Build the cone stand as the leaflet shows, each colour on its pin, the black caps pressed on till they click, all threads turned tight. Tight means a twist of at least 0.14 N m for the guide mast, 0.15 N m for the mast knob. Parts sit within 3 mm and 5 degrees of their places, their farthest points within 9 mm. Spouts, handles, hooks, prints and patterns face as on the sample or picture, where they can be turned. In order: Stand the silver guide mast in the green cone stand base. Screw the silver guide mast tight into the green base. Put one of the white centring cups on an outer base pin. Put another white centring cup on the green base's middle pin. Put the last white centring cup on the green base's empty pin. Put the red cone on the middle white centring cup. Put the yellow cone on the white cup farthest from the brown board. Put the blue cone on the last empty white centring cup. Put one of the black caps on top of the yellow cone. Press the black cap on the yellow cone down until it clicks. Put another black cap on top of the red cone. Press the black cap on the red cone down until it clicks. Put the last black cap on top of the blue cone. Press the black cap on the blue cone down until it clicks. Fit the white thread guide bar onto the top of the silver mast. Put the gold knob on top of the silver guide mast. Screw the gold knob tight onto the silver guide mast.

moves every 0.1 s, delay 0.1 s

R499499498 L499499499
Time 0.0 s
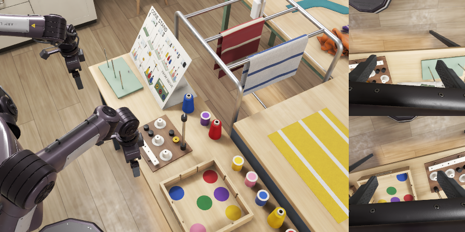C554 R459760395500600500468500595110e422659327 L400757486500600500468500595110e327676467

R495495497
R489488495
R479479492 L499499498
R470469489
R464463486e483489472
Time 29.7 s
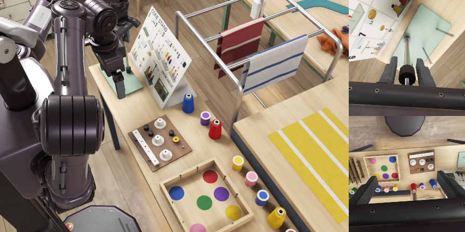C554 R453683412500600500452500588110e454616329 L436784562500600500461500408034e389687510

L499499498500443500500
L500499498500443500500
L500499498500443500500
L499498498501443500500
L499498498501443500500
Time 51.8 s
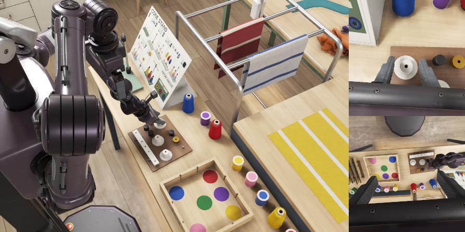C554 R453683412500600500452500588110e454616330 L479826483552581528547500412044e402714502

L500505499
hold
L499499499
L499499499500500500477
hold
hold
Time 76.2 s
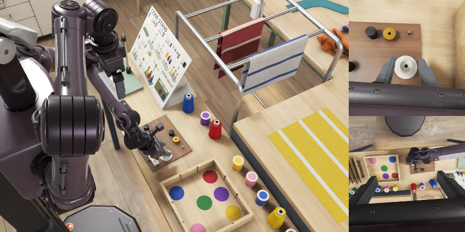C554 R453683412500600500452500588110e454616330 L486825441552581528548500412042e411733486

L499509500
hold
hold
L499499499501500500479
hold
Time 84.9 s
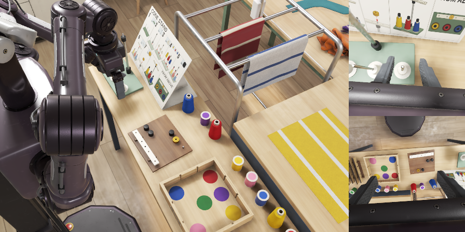C554 R452683412500600500452500588110e454616329 L436795532552581528546501411060e344689501

L553494468499504500500
L554500467500504500500
L553502466500504500500e545513514
L552502466500504500500e548513511
L552500466500505500500e549514507
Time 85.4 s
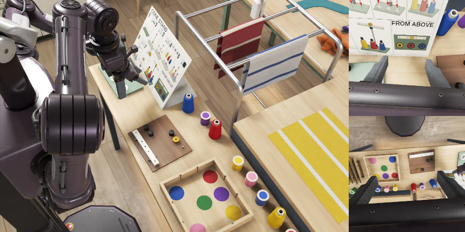C554 R453683413500600500452500588110e454616329 L465794515554581523538500408068e366697508

L551503465500504500500e552514503
L553502466500504500500
L553502466500504500500
L553502467500504500500
L552502467500504500500
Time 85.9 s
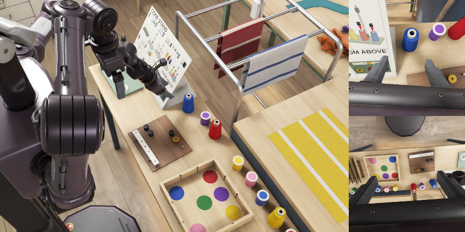C554 R453683412500600500452500588110e454615330 L495795497555581518531500405068e395705507

L552501466500504500500
L552502465500504500500
L552502466500505499500
L551503467500505499500
L549504468500504500500
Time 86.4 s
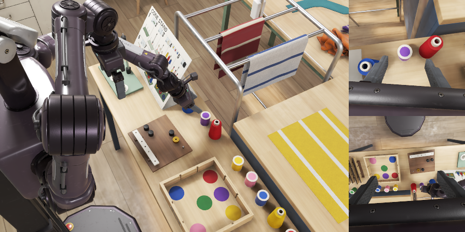C554 R453683412500600500452500588110e454615330 L525797479557581513523500403068e422711493

L543507471501503500500
L528511481501502500500
L513513491
L504507498500501499500
L499501500
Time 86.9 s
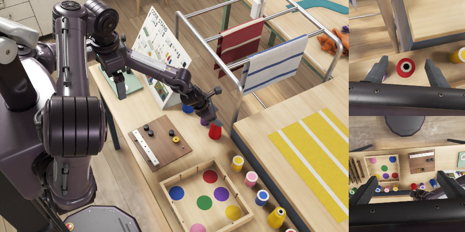C554 R453683412500600500452500588110e454615329 L542803468557581511518500402068e435715479

hold
hold
hold
hold
L499500499
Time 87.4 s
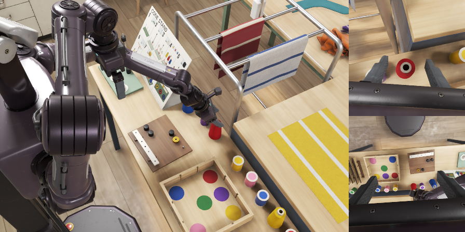C554 R453683412500600500452500588110e454615330 L542803468558581511518500402068e434715479

L498500500
hold
hold
hold
L499499499
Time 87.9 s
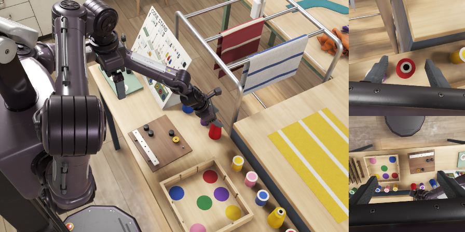C554 R453683412500600500452500588110e454615330 L541803468558581511518500402068e434715479

L499504499
L498514498
L497523498
L498528498
L498525500
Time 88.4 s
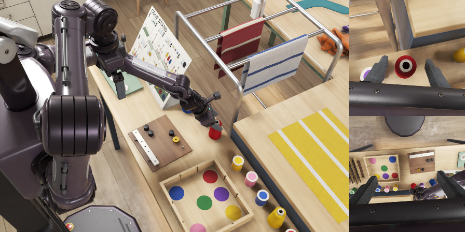C554 R453683412500600500452500588110e454615330 L541813468557581511518500402068e435720474

L499517499
L499509499
hold
hold
L499498500500500500472
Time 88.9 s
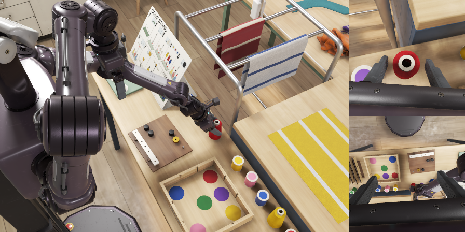C554 R453683412500600500452500588110e454615330 L541818468558581511518500402068e436722471

hold
hold
hold
L498499500
hold
